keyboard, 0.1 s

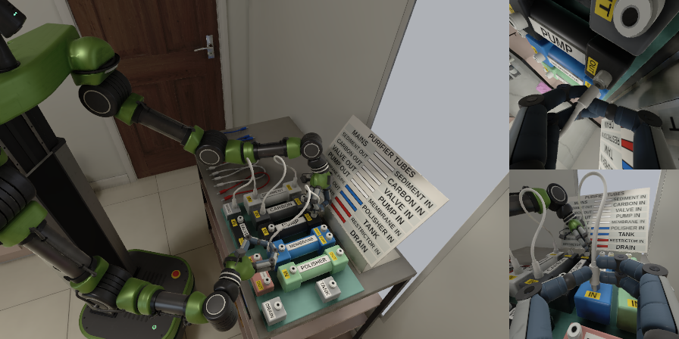R 56 756 461, 80 -2 61, 60 -6 -79, 5, tips 0 -11 126, 12 11 131, -12 12 131. L 227 805 612, -10 67 -73, 76 53 39, 0, tips 0 1 123, 12 -16 134, -12 3 125. Base. Camera 1757, 1 70 72, 100 -1 0

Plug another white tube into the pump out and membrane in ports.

R> x5
